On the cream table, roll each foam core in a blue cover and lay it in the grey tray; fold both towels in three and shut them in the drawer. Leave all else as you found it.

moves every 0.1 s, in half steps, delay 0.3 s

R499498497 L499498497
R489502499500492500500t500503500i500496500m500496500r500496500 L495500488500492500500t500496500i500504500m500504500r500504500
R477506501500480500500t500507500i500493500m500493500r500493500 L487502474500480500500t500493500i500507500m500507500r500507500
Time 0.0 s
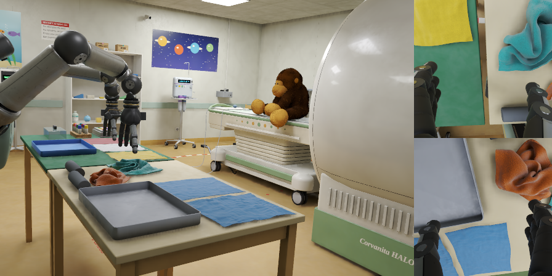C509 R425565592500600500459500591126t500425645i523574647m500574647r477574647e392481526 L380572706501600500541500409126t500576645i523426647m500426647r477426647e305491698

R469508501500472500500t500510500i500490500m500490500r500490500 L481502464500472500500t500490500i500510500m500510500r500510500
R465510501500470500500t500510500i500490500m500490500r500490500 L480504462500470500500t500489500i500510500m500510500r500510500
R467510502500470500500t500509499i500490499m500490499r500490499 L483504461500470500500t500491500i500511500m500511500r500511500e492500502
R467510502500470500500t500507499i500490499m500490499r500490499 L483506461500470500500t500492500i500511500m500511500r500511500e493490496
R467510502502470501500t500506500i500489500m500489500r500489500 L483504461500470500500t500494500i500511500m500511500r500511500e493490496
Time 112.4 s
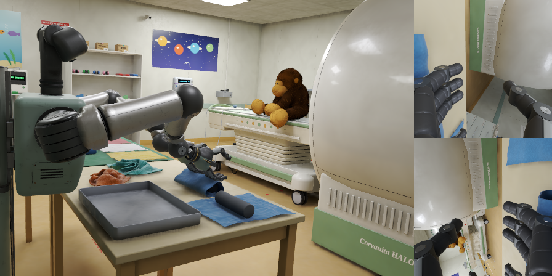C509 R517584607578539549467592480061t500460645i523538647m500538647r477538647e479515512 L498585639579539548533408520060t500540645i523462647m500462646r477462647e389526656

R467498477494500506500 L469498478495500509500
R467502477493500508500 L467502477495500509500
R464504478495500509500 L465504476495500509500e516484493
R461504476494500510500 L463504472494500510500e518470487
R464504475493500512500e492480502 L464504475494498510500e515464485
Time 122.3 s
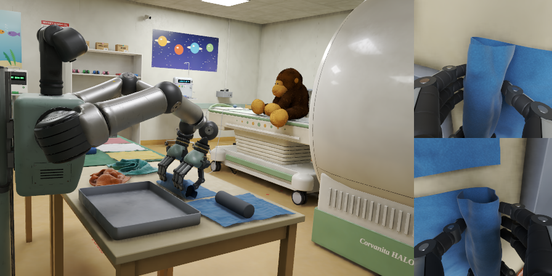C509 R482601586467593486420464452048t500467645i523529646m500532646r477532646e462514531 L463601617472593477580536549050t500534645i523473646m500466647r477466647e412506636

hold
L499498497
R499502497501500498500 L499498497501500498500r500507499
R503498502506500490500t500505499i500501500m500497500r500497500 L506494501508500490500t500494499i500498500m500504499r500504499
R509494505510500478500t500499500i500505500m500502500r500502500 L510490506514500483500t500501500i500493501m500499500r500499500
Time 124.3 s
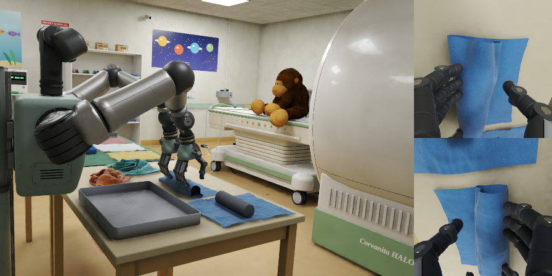C509 R488593589520597513417524449060t500460645i523538646m500538647r477538647e472499511 L469593621521597512583476551060t500540645i523462646m500462647r477462647e394499644

R503488502513500480500 L503488502513500480500
R506490501513500480500 L505488503513500480500
R506490501512500482500 L506490501512500482500
R503494499507500488500 L503494499507500488500r500501500
hold
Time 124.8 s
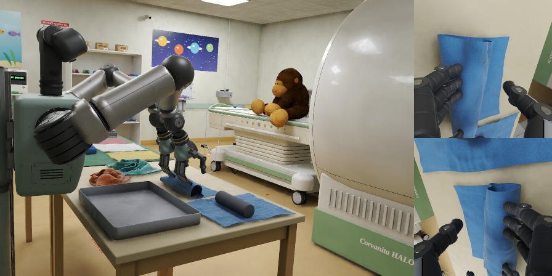C509 R490590591538589524424545453060t500460645i523538646m500538647r477538647e472496508 L471590622538589524576455547060t500540645i523462646m500462647r477462647e390498646

hold
hold
hold
Lr500499500
R496500495499500502500 L496500495499500502500
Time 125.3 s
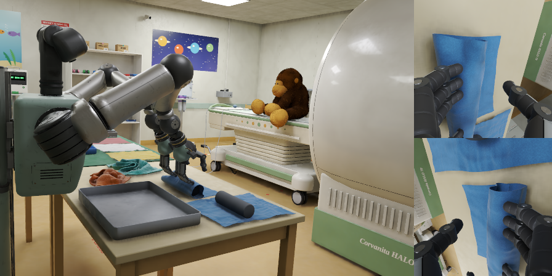C509 R491589591545585527427552455060t500460645i523538646m500538647r477538647e471494507 L472589622545585527573448545060t500540645i523462646m500462647r477462647e389498646

R490504492495500509500 L490504492496500507500
R487506490493500512500 L487506490493500512500e505496496
R487508490493500512500 L487508490492500514500
R487508490492500514500 L489508491492500514500
R487510490492500514500 L487510490492500514500
R487510490492500514500 L487510490493500512500
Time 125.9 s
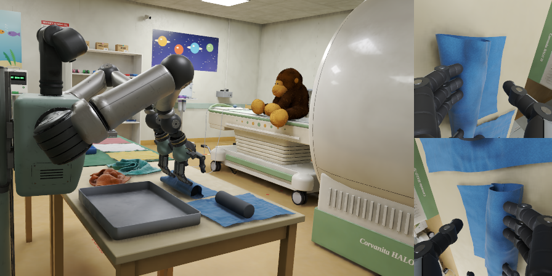C509 R489590590540588525425547454060t500460645i523538646m500538647r477538647e472495507 L470590621540588524575453546060t500540645i523462646m500462647r477462647e389498646

R489510491491500511500 L487510490493500512500
R489510491491500511500 L489510491490500513500
R487510490492500514500 L489510491490500513500
R490508492494500510500 L490506492494500510500
R496502495497500505500
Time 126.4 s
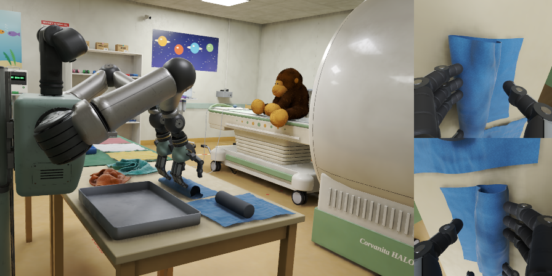C509 R486593588529594518420534451060t500460645i523538646m500538647r477538647e473497508 L467594619529594518580466549060t500540645i523462646m500462647r477462647e391498646

hold
L499498497
hold
hold
R499500497
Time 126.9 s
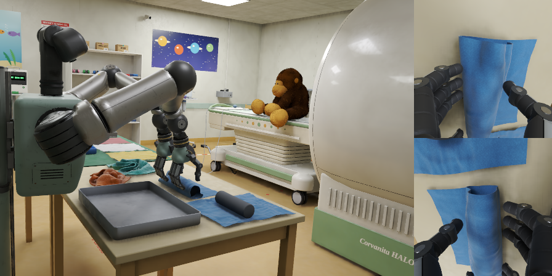C509 R484595587522597514418526449060t500460645i523538646m500538647r477538647e474499509 L465595618522597514582474551060t500540645i523462646m500462647r477462647e392499645

R501500498e495496504
Re495496504
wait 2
R498502495t500498500i500502500m500502500r500502500 L497502496t500502500i500498500m500498500r500498500
R497506494t500495500i500505500m500505500r500505500 L496506495t500505500i500494500m500495500r500495500
R496508495t500492500i500508500m500508500r500508500 L496508495t500508500i500492500m500492500r500492500
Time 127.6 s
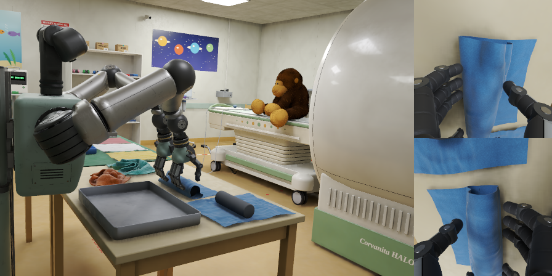C509 R484596587522597514418526450060t500460645i523538646m500538647r477538647e473498509 L465595618522597514582474551060t500540645i523462646m500462647r477462647e392499645

R497508498 L496508495r500494500
R497508496r500504500 L495508497
R497508496t500498500 L497508498
R497508496 L497508496
R497510496 L497508496
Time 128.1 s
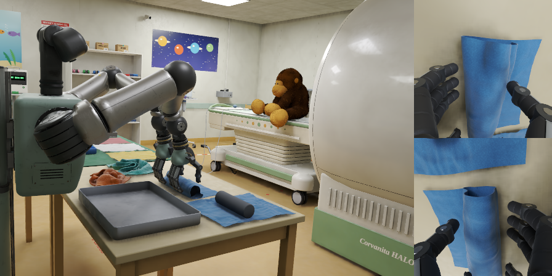C509 R483598587522597514418526449074t500454645i523545646m500545647r477545647e473499509 L464598617522597514582474551074t500546645i523455646m500455647r477455647e392500646

R497510496 L497508496
R497508498 L499508497
L498504499
L498500499
hold
